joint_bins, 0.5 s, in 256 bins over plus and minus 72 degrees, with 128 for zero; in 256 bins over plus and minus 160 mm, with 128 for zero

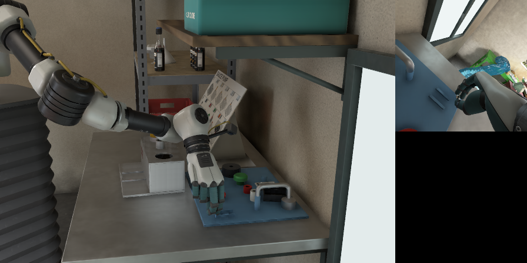R joints -17 62 82 30 -86 120, 234 -691 42, 0 0 -100, -49 -87 1, 7, tips 14 36 125, 24 59 126, 6 56 125, -10 41 57, -21 40 52. Torso joints 394. Base. Camera -487 -1278 517, 72 63 -29, 66 -75 0

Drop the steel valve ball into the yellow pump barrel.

139 122 152 115 111 114 0 128 128 128 128 128 128 128 128 128 128 128 128 128 128 128 128 128 128 128
